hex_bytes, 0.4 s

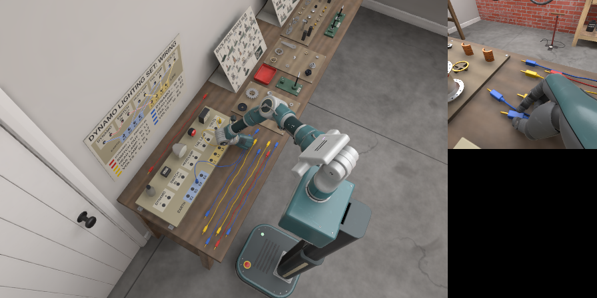R 167 1496 849, 22 80 55, 93 0 -37, 0, tips 15 35 125, 16 57 126, 6 44 66, -10 41 58, -21 39 53. Base. Camera 1482, 2 89 46, 100 -2 0

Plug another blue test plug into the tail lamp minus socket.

89C7815C782D5C99D5FFF8008008008008008008018027E27F48097EF7FA8107F4800800800
